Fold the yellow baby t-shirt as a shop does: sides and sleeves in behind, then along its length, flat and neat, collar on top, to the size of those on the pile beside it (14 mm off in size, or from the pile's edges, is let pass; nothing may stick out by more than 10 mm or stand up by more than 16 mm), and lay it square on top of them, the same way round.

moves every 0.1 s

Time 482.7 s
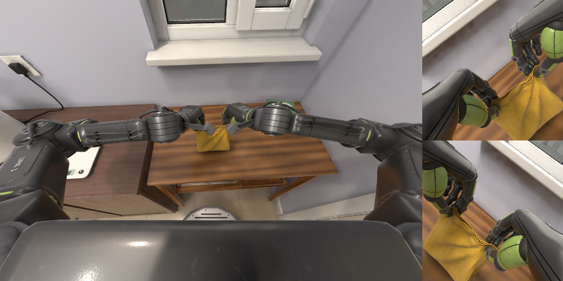C557 R517606331478597514464479591004t516539622i521558624m505559624r488555621l472558609e612569286 L493607329518597516480520404001t515459623i521443625m504443625r488449622l472447609e402574293 E500557

R500490505503499500500 L499490505503500500500
R500490506504499500500 L500490505504500500500
R500489507507499501500 L501489506507499500500
R500488508509498501500 L501488507509498501500
R501489510510498501500 L501488508510498501500e504497504
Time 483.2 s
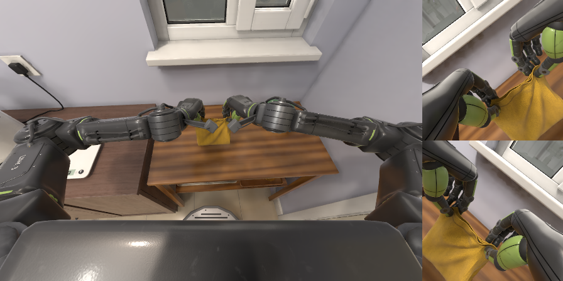C557 R518600336477594525462468587004t516539622i521558624m505559624r488555621l473557609e613568286 L493601334517595528482531407000t515459623i521443625m504443625r488449622l472447609e403573294 E500557

R501489512510498501500 L501489509510498501500e504497504
R502490512510498501500 L501490510510498501500e506498504
R502491513510498502500 L501490511510498502500e506500504
R501492514510498502500 L501491512510498502500
R501493514511498502500 L502493512511497501500
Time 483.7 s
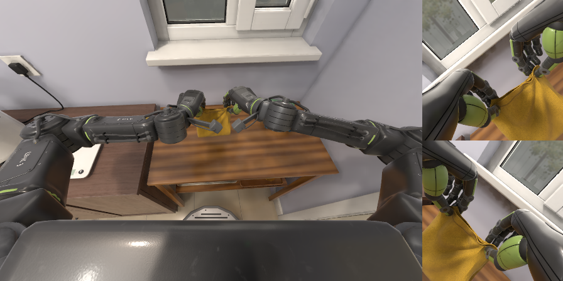C557 R518596344474588540460453579004t516539622i521558624m505558624r488555621l473557609e614569283 L494597340513589544484546413000t515459623i521443625m504443625r488449622l472447609e406572296 E500557

R502493515511498502500 L502494512511497501500
R502494515511498502500 L502494513511498502500
R501495515511497502500 L501495513511498502500
R501496516511497502500e500507497 L502496513511497502500
R502496516511498502500e499507497 L502496514511497502500
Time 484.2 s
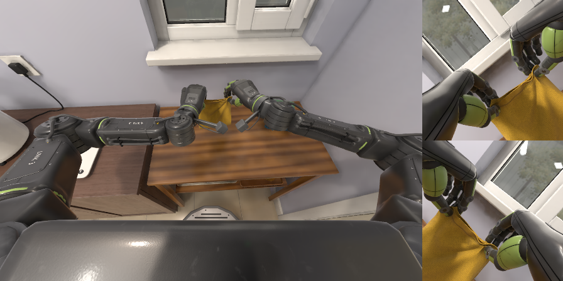C558 R519593355468576557459435564004t516539622i521558624m505558624r488555621l473557609e615572281 L495594350508577564486564424000t515458623i521443625m504443625r488449622l472447609e410575297 E500557

R502497515510498502500 L502496514510498502500
R501497515509498502500 L502497513509498502500
R501498515508498502500t500504499i499497499m500499500 L502497513509498502500
R502498514508498502500t500503500 L501497512508498501500e506499504
R501498512507499501500 L501498510507499501500
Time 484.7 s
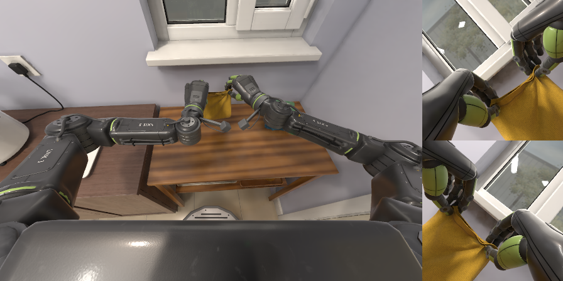C558 R520592364463565567459424551003t516540623i520558625m505558625r488555621l473557609e613579279 L496592358503566575487575435000t515458623i521443625m504443625r488449622l472447609e414576299 E500557

R500499506504499501500t500504499i500496499 L501498506
R500499501502500501500t500503499m500499500r500499500l500499500
Rt500503499 L499499499
hold
R499498499t500504499m500499500l500499500
